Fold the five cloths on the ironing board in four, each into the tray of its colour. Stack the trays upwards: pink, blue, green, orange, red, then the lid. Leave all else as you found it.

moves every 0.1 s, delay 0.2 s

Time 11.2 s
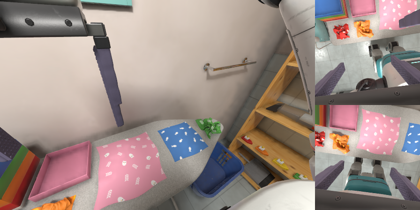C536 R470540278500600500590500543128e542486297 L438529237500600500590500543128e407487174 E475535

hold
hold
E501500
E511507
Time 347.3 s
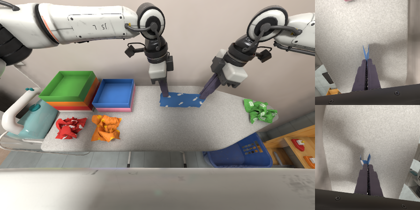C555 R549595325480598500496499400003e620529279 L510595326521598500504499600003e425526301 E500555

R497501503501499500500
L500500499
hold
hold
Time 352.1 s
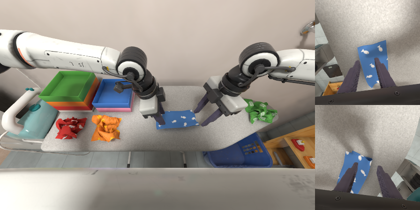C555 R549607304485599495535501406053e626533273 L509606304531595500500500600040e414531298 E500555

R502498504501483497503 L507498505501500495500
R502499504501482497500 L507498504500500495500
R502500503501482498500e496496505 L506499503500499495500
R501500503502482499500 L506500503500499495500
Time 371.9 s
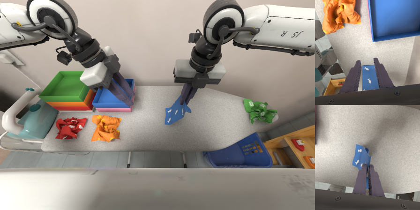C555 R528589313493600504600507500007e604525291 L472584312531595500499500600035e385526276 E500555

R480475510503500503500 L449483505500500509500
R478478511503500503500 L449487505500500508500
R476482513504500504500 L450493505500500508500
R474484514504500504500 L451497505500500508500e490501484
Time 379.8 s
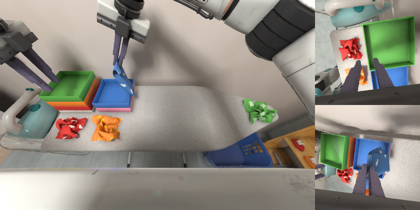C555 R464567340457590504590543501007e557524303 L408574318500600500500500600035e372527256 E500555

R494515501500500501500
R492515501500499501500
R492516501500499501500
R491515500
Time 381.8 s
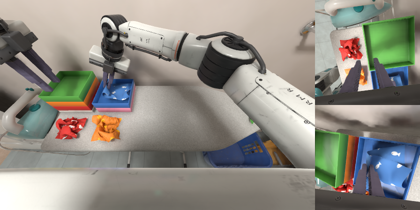C555 R442598340455589503589545501007e538540300 L408574318500600500500500600035e372527256 E500555

hold
hold
hold
hold
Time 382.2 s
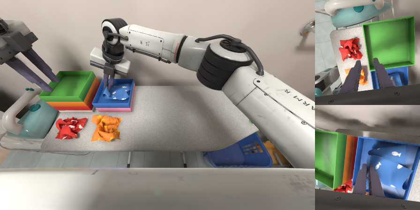C555 R442598340455589503589545501007e538541300 L408574318500600500500500600035e372527256 E500555

R501491499500500499500
R503482498500500498500
R504478497499500498500
R505477497499500497500
R507476498499500497500
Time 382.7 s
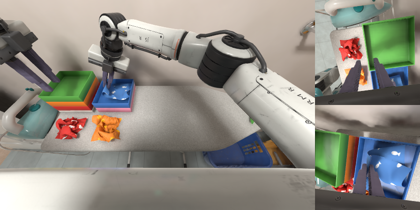C555 R443593339457590503590543501007e537537300 L408574318500600500500500600035e372527256 E500555

R509475499499500496500
R512474500499500496500
R513473499499500496500
R517474500499500495500
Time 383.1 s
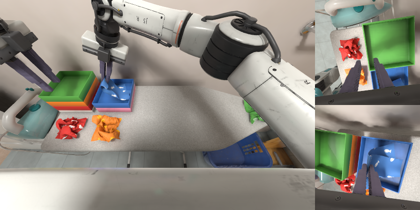C555 R447581339462592502592538501007e537530299 L408574318500600500500500600035e372527256 E500555

R519476500499500495500
R521478500499500495500
R524481500499500494500
R528483500500500494500
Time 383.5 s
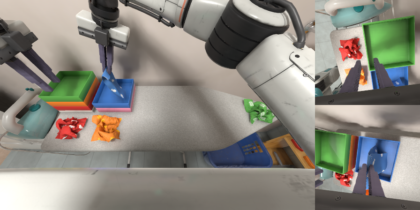C555 R455570339469595501595531500007e538523298 L408574318500600500500500600035e372527256 E500555

R531485500500500494500
R532491500500500494500
R531498500500500494500
R531507500499500494500
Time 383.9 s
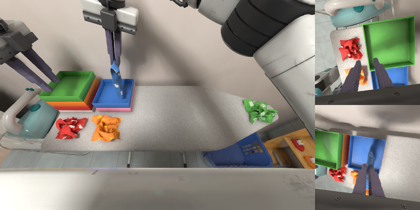C555 R468564339477597501597523500007e545518299 L408574318500600500500500600035e372527256 E500555

R529514500499500494500e519501504
R519518500500500495500e513503503
R508519500e506506503
R501522500
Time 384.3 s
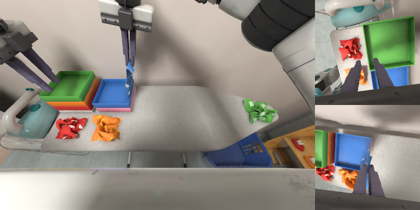C555 R480569339485599501599515500006e553518301 L408574318500600500500500600035e372527256 E500555

R497524500
R494524500
R493523500
R495514499
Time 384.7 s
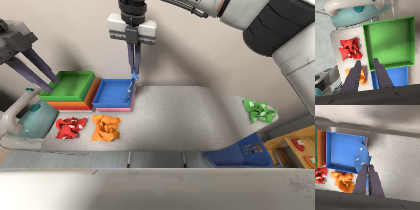C555 R480578339486599501599514500006e554523302 L408574318500600500500500600035e372527256 E500555

hold
R500500500
hold
hold
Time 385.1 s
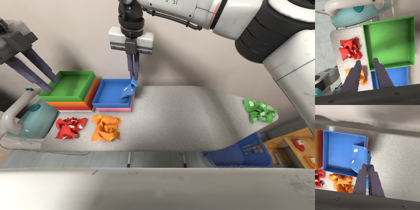C555 R478583339486599501599514500006e553525302 L408574318500600500500500600035e372527256 E500555

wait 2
R495501500
R489503500499499501500
R486505500499499502500
R486505501500500503500
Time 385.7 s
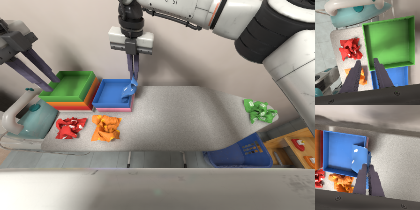C555 R476583339485599500599515500006e551525302 L408574318500600500500500600035e372527256 E500555

R486505501
R485506500500500502500
R484508499500500503500
R485509500500500504500
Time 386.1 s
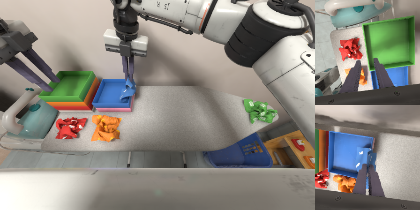C555 R469586339482598500598518500006e546527301 L408574318499600500500500600035e372527256 E500555

R485509500500500504500
R486510500500500504500
R486512500500500504500
R486513500500500504500
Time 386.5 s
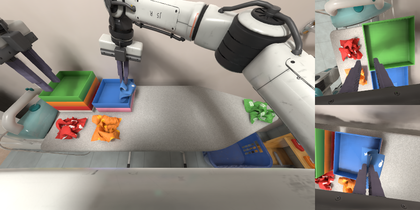C555 R463589339477597499597523500006e544531301 L408574318499600500500500600035e372527256 E500555

R486512500500500504500
R486511500500500504500
R486509500500500505500
R485508500501500505500
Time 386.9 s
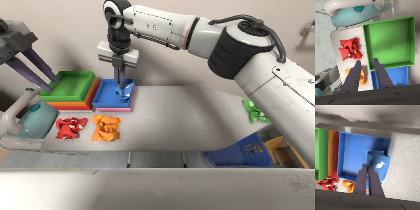C555 R457595339471596499596529500006e541535301 L408574318500600500500500600035e372527256 E500555

R485507500501500506500
R485506500500500506500
R487504501500500506500
R488504500500500505500
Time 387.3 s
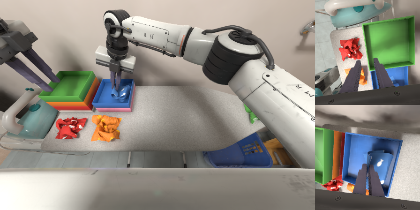C555 R450599339463593499593537501006e540539301 L408574318500600500500500600035e372527256 E500555

R493503499500500503500
hold
hold
hold
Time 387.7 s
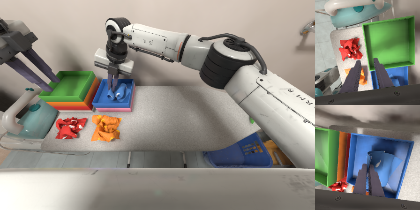C555 R447600338458591499591542501006e540540301 L408574318500600500500500600035e372527256 E500555

R494501501500500502500
R489502501501501504500
R486503500501501505500
R485504500501500505500
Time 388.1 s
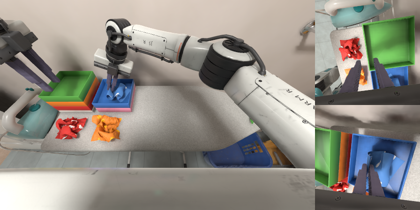C555 R444600339455589500589545500006e539541300 L408574318500600500500500600035e372527256 E500555

R484504500502500506500
R485505501502501506500
R488506501501501505500
R489505500501500504500
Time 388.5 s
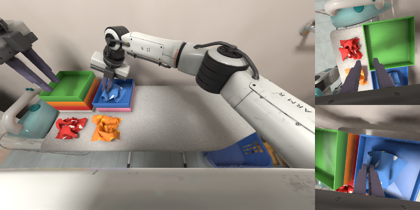C555 R438602339448586502586552501006e538545300 L408574318500600500500500600035e372527256 E500555

R493503500
hold
hold
hold
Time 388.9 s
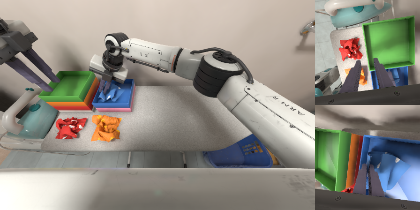C555 R435603339446584503584554501006e537546299 L408574318500600500500500600035e372527256 E500555

R502491500500500499500
R504482500499500497500
R506478499499500496500
R506477499499500496500
R508476500500500496500
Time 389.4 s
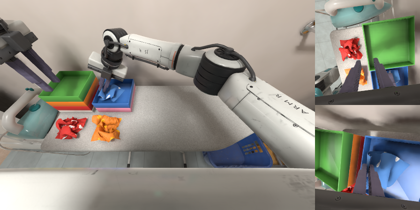C555 R436598339448585502585552501006e536542299 L408574318500600500500500600035e372527256 E500555

R509476500500500496500
R511476500499500496500
R512475499499500496500
R514473498499499496500
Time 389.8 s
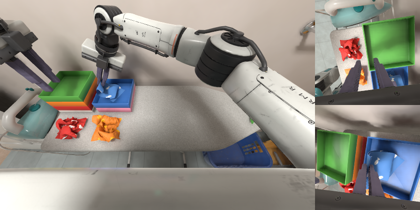C555 R440588339453588502588547501006e536535299 L408574318500600500500500600035e372527256 E500555

R516472497499499496500
R517472497499500495500
R519474495499500495500
R520477493499500495500
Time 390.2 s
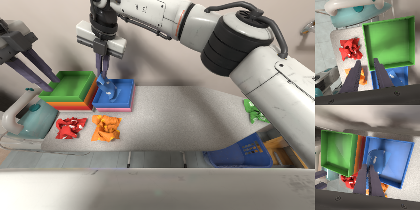C555 R446576338459591501591541501006e537527299 L408574318500600500500500600035e372527256 E500555

R522481493500500496500
R523487491500500496500
R525491489499500496500
R526493486499500496500
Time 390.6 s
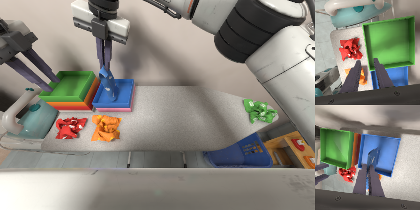C555 R457566334466594501594534500006e544521300 L408574318500600500500500600035e372527256 E500555

R527494483500500495500
R527495480500499495500
R526496480499499496500
R524498481499500496500
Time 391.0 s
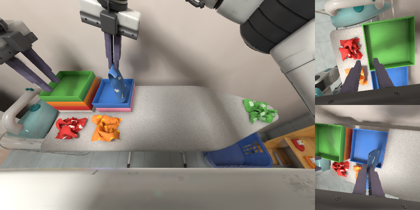C555 R467564328471596501596529500006e555518301 L408574318500600500500500600035e372527256 E500555

R521501482
R518505483499500497500
R516510484
R513515485500500498500e515501500
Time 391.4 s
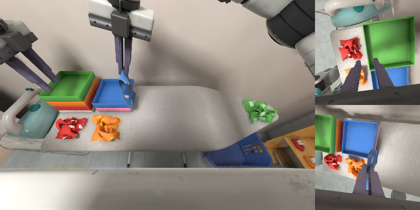C555 R478564319476597500597524500006e564517301 L408574318500600500500500600035e372527256 E500555

R512518486500500498500
R510519487
R509519489499500498500
R505511493
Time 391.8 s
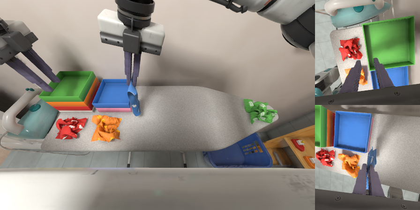C555 R483570314478598501598522500006e571519301 L408575318500600500500500600035e372528256 E500555

hold
R500500500
hold
hold
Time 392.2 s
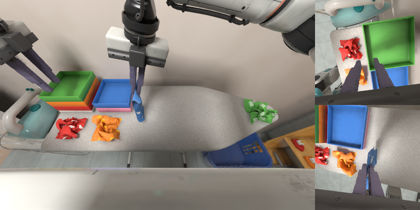C555 R484574311479598500598521500006e572520302 L408575318500600500500500600035e372528256 E500555

hold
hold
hold
hold
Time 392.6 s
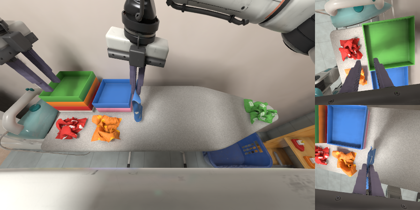C555 R484574311479598500598521500006e572520302 L408575318500600500500500600035e372528256 E500555

hold
hold
hold
hold
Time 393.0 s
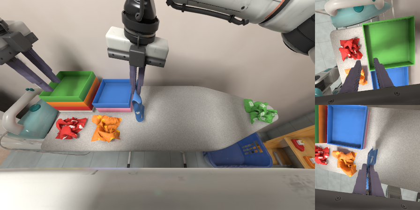C555 R484574311479598500598521500006e572520302 L408575318500600500500500600035e372527256 E500555

hold
hold
hold
hold
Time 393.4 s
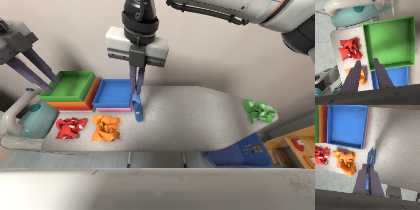C555 R484574311479598500598521500006e572520302 L408575318500600500500500600035e372527256 E500555

hold
hold
hold
hold
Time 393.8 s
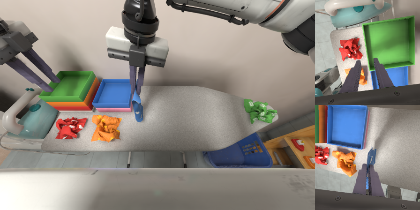C555 R484574311479598500598521500006e572520302 L408575318500600500500500600035e372527256 E500555

hold
hold
R501507500
R502515499500499501500
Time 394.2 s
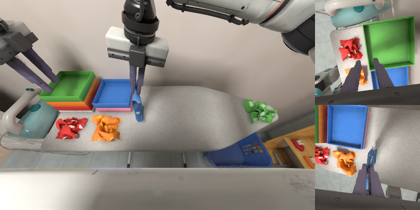C555 R484574311479598500598521500006e572520302 L408575318500600500500500600035e372527256 E500555

R504518499
R505518499500500501500
R506517500
R508516500500500501500
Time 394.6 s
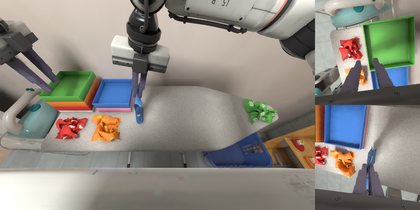C555 R486580311478598500598522501006e575524302 L408575318500600500500500600035e372527256 E500555

R511515500
R514514499500500502500
R517513499
R519513500500500502500
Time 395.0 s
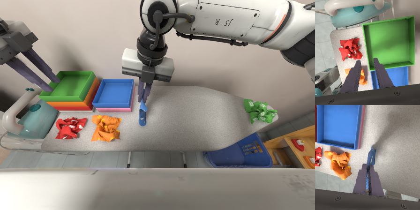C555 R490587311477597500597523501006e581529302 L408575318500600500500500600035e372528256 E500555

R518514500
R518515500500500501500
R518515499500500501500
R518515499500500501500
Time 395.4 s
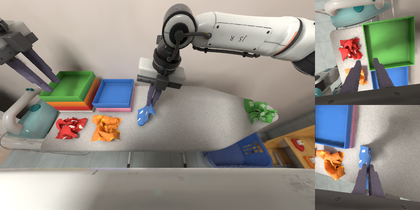C555 R499594311474596500596526500006e591533299 L408575318500600500500500600035e372528256 E500555

R518516500500500501500
R517517500500500501500
R517517500500500501500
R517517500
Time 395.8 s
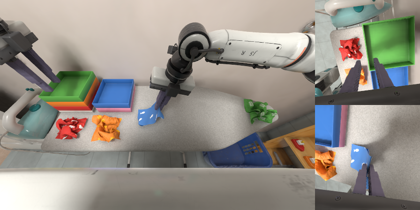C555 R505600311472596500596528501006e599538296 L408575318500600500500500600035e372528256 E500555

R517517500500500501500
R517517500e518506489
R517517500
R517516500500500500500
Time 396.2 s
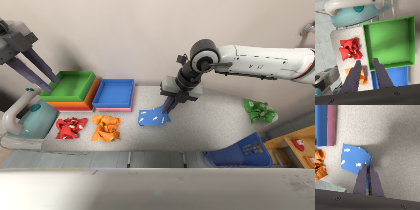C555 R514609311470595500595530500006e607542291 L408575318500600500500500600035e372528256 E500555

R517515500
R518513500
R519511500500500499500
R520510500500500498500
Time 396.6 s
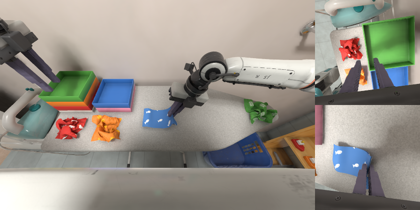C555 R521615311470595500595530500006e613545287 L408574318500600500500500600035e372527256 E500555

R521508500500500497500
R520505500500500496500
R519503500500500496500
R519502501500500496500
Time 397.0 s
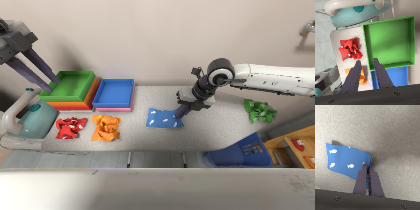C555 R530619311473596500596527501006e617545282 L408574318500600500500500600035e372527256 E500555

R519502501500500496500
R517501500500500497500
R510500500500500498500
R503500500
